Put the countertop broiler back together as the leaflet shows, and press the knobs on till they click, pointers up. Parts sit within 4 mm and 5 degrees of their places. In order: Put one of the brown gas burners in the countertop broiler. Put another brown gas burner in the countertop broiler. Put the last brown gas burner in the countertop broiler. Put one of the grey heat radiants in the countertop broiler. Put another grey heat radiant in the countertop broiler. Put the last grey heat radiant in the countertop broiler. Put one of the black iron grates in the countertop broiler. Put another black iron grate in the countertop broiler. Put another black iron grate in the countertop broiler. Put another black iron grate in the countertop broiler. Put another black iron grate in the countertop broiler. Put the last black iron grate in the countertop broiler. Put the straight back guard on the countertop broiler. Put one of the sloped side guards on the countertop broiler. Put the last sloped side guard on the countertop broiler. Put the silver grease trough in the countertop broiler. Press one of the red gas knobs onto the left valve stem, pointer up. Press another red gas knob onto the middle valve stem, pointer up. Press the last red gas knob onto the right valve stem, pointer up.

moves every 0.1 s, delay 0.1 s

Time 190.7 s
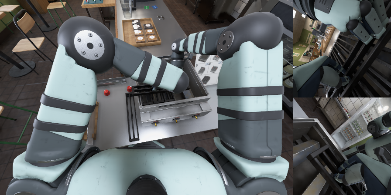C560 R543617336492600499512500401003t513527605i513549605m505536563r492534556e552531300 L513616332478598498510500401003t512473604i513451605m506464563r492466556e478530292 E500560

Rt500503500i500501501 Lt500498500i500500501
Rt500506500i500497501 L499502499t500495500i500503501
Ri500496500 Lt500495500
Rt500501499i501493499 Lt501500500i501506500
Rt502516494i503485494m500500499r500500499 Lt501491497i502509497m500500499
Rt504530485i506473484m500500497r500500497 Lt503476490i505522489m500500498r500500498
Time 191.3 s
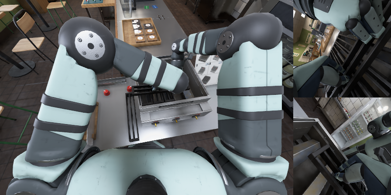C560 R543617335492600499512500401000t513530605i513547606m505536563r492534556e552531299 L513617331478597497510499401000t512472605i514454606m506464563r492466556e478530292 E500560

Rt506539476i508466474 Lt505465480i507532478m500500497
Ri507467475m500500497r500500497 Lt505463478i508533475m500500497r500500497
Ri508467476m500500497 Lt505463477i508534475m500500497
Rr500500498 Lm500500497r500500498
Rm500500497r500500498 Lr500500498
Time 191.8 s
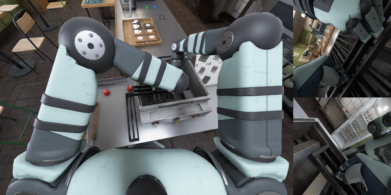C560 R543617335492600499512500401000t513532604i514544605m505536558r492534552e552531299 L513617331478597497511499401000t513469604i514457605m506464558r492466552e478530292 E500560

Lm500500497r500500498
Rm500500497r500500498
Lm500500498r500500498
hold
Rm500501498r500501499 L499498499m500499498r500499498
R500497499
hold
Rr500501499
L499498499r500499499
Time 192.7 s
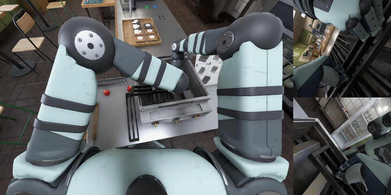C560 R543617335492600499512500401000t513532604i514544605m505538553r492535548e552531299 L513617331478597497511499401000t513469604i514456605m506462553r492465548e478530292 E500560

hold
R499493498 L499493499
R499485498500501500500 L499485499500501500500
R501482497501504500500 L500482502501504500500
R502485496501508499500 L502486506501508499500
R503492495501513499500 L503491510501513499500
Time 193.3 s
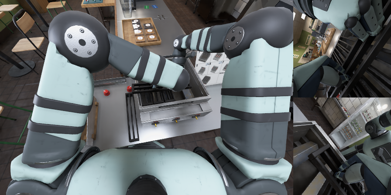C560 R544613335492600500508500400000t513532604i514544605m505538553r492535547e554529297 L513613332478597498507500400000t513469604i514456605m506462553r492464547e476528290 E500560

R504496495501516499500 L504495514502516499500
R504498495502518499500 L506497515502518499500
R503498495502519499500 L506498515501519499500
R502497495502519499500 L506497515502519498500
R502497495502519499500 L507497516502520498500
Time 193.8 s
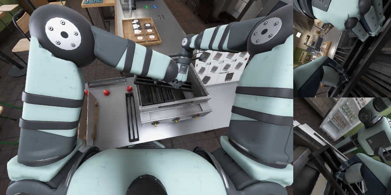C560 R546612333494600504477503403000t513532604i514544605m505538553r492535547e563526294 L516612340480598507476502403000t513469604i514456605m506462553r492464547e469527292 E500560

R501497495502519499500 L508497516502520499500
R500498495501519499500 L508497515502519499500
R500498495501519499500 L509497515502519498500
R500497496502519499500e512498494 L510497515501520498500
R498497496502520499500e510497494 L510497515501520499500
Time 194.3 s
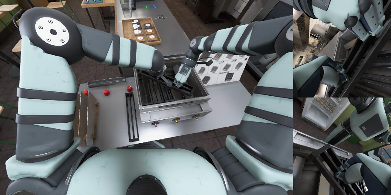C560 R547611332499600509442506419000t512532604i514544605m505538553r492535547e573523289 L523613350488598516441506420000t513469604i514456605m506462553r492464547e459529297 E500560

R498498497502519499500e512498494 L510497514502519499500
R498498497501519499500 L511496514502519498500
R497498498501519498500 L512496513502519498500
R496498498502520498500 L512496513502520498500
R496498499502519499500 L512496513502520498500
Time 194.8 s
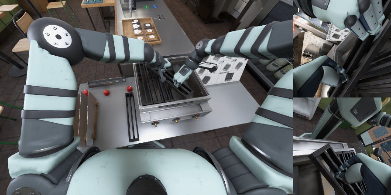C560 R546612332504599510419509441000t512532604i514544605m505538553r492535547e578521286 L529613357495598521419508442000t513469604i514456605m506462553r492464547e456534301 E500560

R495497499502519499500 L512496512502519499500
R495498500501519499500 L513496512502519499500
R495499500501518499500 L513496510501518498500
R496499500501515499500 L512496509501516498500
R499501501501512499500 L511498508501512499500
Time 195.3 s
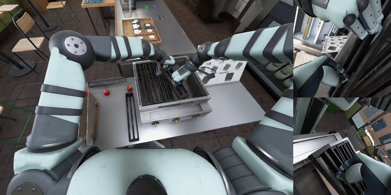C560 R545612334509599511405512472000t512532604i514544605m505538553r492535547e582520282 L537613363505597522404511473000t514469604i514456605m506462553r492464547e458541305 E500560

R503504502501508499500 L512501507501509499500
R505505501501505499500 L511502505501505499500
R504503499t508538476r499501499 L506500503
L501498501
hold
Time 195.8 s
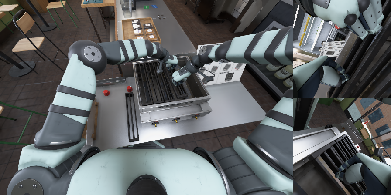C561 R547614336511599511402513484000t512532604i514544605m505538553r491536547e583520281 L542615365509597522402512484000t514469604i514456605m506462553r492464547e463547306 E500560

L498497500500500500500
L499497500
R499498497
hold
R498500497 L499498500502500499500
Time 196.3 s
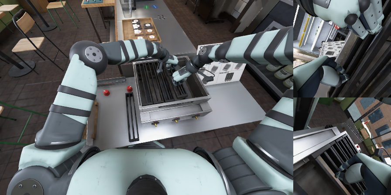C560 R547615336512599511402513484000t512532604i514544605m505538553r491536546e584521282 L543615366508597522402512484000t514469604i514456605m506462553r492464547e463548307 E500560

R498504496502501498500 L500501500503501498500
R499507496503501498500 L500504500503501498500
R499508496 L500505500
R499508496 L500504500
R499507497 L500503500
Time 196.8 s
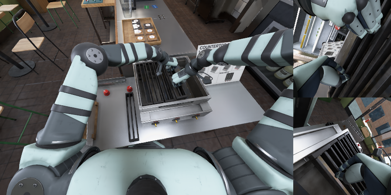C560 R547619336513598514402515486000t512532604i514544605m505538553r491536546e583521283 L543619366510596525402514486000t514469604i514456605m506462553r492464547e463550308 E500560

R498504497 L498500500501500499500
R496501496 L496498499
R496500495500499501500 L496498499500500502500
R498502496499499505500 L498500499499500506500
R501504497499499508500 L501501500499500509500
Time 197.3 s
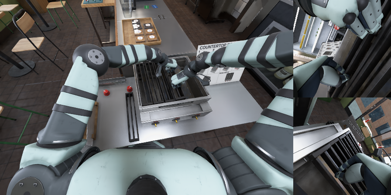C560 R546621336512598514402514486000t512531604i514544605m505538553r491536546e583522284 L543621366509596525402513487000t514469604i514456605m506462553r492464547e463551308 E500560

R502504497498499510500t509538476i508468477 L502502500499499509500
R501502497499499508500 L501500500499499507500
hold
hold
hold
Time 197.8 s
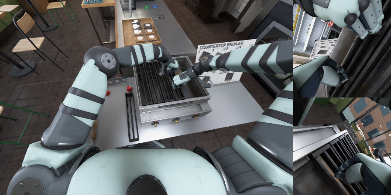C560 R547623336500599512401502485000t513531604i514544605m505538553r491536546e590528285 L543622366498597523401501486000t514469604i514456605m506462553r492464547e470551306 E500560

R499499497t504521491i503482491 L499500500t501480492i504520490
Rt499500500i500500501 L499501500t500501500i500501500
Rt500499500i500501500 Li500499500
R499499497i499500499
Rt501500500i500500499 L499501498t499500499i500500499
